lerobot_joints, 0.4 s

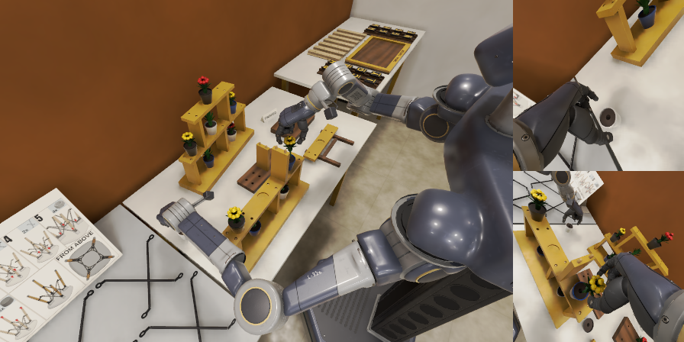R joints 27 72 -57 110 57 -98 35, 460 -48 291, 0 0 -100, 86 50 0, 29, tips 14 16 124, 15 77 126, 6 44 67, -10 41 59, -21 41 54. L joints 43 69 -80 53 71 -48 -7, 672 300 80, 0 0 -100, -97 26 0, 50, tips 15 -2 125, 15 -91 126, 6 -44 74, -10 -40 66, -21 -39 60. Torso joints 519. Base. Camera 202 530 846, 37 -55 -74, -84 -54 -2
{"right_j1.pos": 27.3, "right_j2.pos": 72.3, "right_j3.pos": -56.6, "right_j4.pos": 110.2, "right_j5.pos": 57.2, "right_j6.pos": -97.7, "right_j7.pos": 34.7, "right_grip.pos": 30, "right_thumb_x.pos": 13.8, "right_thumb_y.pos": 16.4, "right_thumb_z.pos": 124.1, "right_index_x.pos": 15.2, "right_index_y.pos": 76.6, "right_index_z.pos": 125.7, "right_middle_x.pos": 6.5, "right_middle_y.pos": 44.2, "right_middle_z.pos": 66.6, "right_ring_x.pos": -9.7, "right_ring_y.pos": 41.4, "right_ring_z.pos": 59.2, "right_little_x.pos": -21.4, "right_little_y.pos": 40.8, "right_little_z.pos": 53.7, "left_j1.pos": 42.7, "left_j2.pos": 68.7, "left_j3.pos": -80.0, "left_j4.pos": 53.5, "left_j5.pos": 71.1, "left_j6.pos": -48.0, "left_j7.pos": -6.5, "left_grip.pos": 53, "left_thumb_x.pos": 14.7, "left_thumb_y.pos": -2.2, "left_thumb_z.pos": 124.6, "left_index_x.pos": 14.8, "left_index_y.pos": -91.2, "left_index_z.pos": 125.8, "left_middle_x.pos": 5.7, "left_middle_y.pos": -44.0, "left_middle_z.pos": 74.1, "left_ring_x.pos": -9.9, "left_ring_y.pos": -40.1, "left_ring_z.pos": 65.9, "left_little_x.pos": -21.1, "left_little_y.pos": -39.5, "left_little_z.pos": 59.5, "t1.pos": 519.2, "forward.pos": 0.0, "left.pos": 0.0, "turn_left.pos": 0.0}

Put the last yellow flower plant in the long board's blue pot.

{"right_j1.pos": 28.1, "right_j2.pos": 71.2, "right_j3.pos": -57.0, "right_j4.pos": 110.9, "right_j5.pos": 56.2, "right_j6.pos": -96.5, "right_j7.pos": 34.3, "right_grip.pos": 14, "right_thumb_x.pos": 14.0, "right_thumb_y.pos": 22.0, "right_thumb_z.pos": 123.5, "right_index_x.pos": 15.7, "right_index_y.pos": 71.3, "right_index_z.pos": 124.8, "right_middle_x.pos": 6.5, "right_middle_y.pos": 44.2, "right_middle_z.pos": 66.5, "right_ring_x.pos": -9.8, "right_ring_y.pos": 41.7, "right_ring_z.pos": 59.2, "right_little_x.pos": -20.7, "right_little_y.pos": 40.6, "right_little_z.pos": 54.2, "left_j1.pos": 42.7, "left_j2.pos": 68.7, "left_j3.pos": -80.0, "left_j4.pos": 53.5, "left_j5.pos": 71.1, "left_j6.pos": -48.0, "left_j7.pos": -6.5, "left_grip.pos": 53, "left_thumb_x.pos": 14.7, "left_thumb_y.pos": -2.0, "left_thumb_z.pos": 124.6, "left_index_x.pos": 14.8, "left_index_y.pos": -91.4, "left_index_z.pos": 125.8, "left_middle_x.pos": 5.7, "left_middle_y.pos": -44.1, "left_middle_z.pos": 74.1, "left_ring_x.pos": -9.9, "left_ring_y.pos": -40.1, "left_ring_z.pos": 65.6, "left_little_x.pos": -20.8, "left_little_y.pos": -39.5, "left_little_z.pos": 59.6, "t1.pos": 519.2, "forward.pos": 0.0, "left.pos": 0.1, "turn_left.pos": 0.0}
